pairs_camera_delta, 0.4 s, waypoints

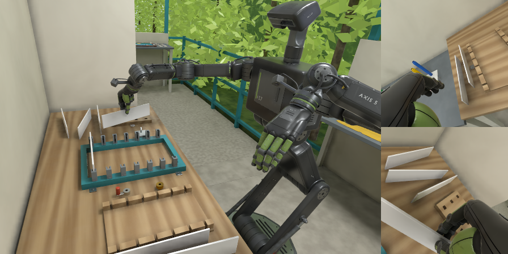R -303 -76 1146, -4 90 43, -68 -34 64, 0, tips 15 38 124, 23 53 126, 7 54 125, -10 42 56, -22 42 51. L 210 75 633, -6 90 43, 80 -21 56, 96, tips 15 12 123, 21 -106 124, 4 -106 125, -13 -107 122, -28 -104 102. Base. Camera 1434, 7 -90 -43

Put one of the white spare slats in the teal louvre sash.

R: position x=-11 y=+35 z=-76 rotation rx=+1.4 ry=-22.6 rz=-11.1 grip=-1 thumb thumb_x=+2 thumb_y=+12 thumb_z=-4 index index_x=-2 index_y=-7 index_z=-3 middle middle_x=-1 middle_y=-6 middle_z=-3 ring ring_x=+0 ring_y=+0 ring_z=+0 little little_x=+1 little_y=-1 little_z=+0 | L: position x=+0 y=+0 z=+0 | base forward=+0 left=+0 turn_left=+0.0
